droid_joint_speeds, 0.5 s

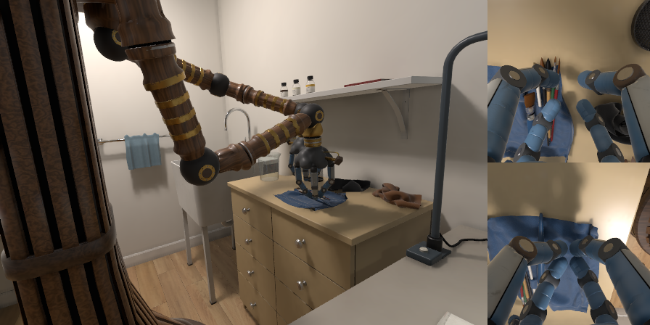R joints -47 18 49 100 -12 -107 -139, 641 -153 202, 8 4 -100, -70 71 -2, 12, tips 0 -16 179, 15 0 179, 0 16 179, -16 0 179. L joints 15 74 -106 67 76 -69 -78, 776 30 214, 7 4 -100, 71 70 8, 39, tips 0 30 179, 30 0 179, 0 -29 179, -30 0 179. Torso joints 463. Base. Camera 0 -781 494, 48 86 -18, 86 -50 -7

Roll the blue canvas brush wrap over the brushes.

[-0.01, 0.03, -0.06, -0.11, -0.10, 0.02, 0.05, 0.94, 0.000, 0.000, 0.000, 0.000, 0.000, 0.000, 0.000, 0.000, 0.000, 0.000, 0.000, 0.000, 0.09, -0.04, -0.02, 0.00, -0.04, 0.03, -0.07, 0.80, 0.000, 0.000, 0.000, 0.000, 0.000, 0.000, 0.000, 0.000, 0.000, 0.000, 0.000, 0.000, 0.000, 0.000, 0.000, 0.000]
